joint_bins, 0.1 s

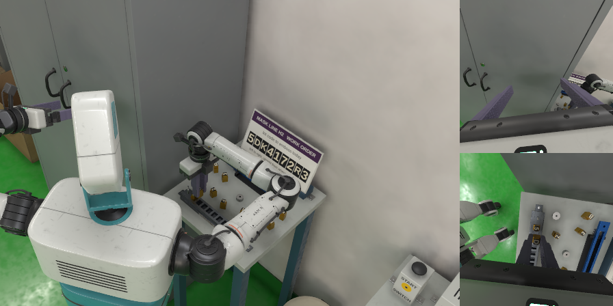R joints 85 31 -81 101 -94 97 10, 449 -110 87, 0 0 -100, 86 -51 0, 19. L joints 31 72 30 142 92 -82 -127, 392 256 404, 85 -39 -37, -26 -90 34, 128. Torso joints 360. Base. Camera -613 -406 1405, 68 13 -72, 24 -97 5

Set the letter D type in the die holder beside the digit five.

126 129 127 129 126 126 128 1 128 128 128 128 128 128 128 255 128 128 128 128
